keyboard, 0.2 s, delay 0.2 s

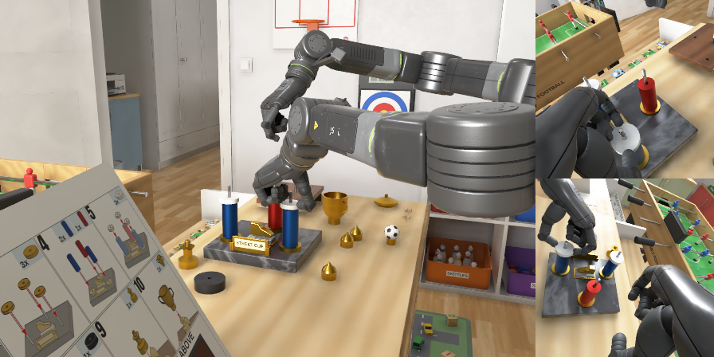R 42 186 1031, 8 99 -11, -79 0 -61, 29, tips 16 17 107, 16 77 108, 6 43 74, -10 40 66, -21 39 60. L 41 275 850, 22 93 29, 80 1 -61, 19, tips 16 -22 107, 17 -69 108, 6 -44 67, -10 -41 61, -22 -41 54. Base. Camera 1125, 0 25 97, 100 0 0

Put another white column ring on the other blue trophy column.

L> x3
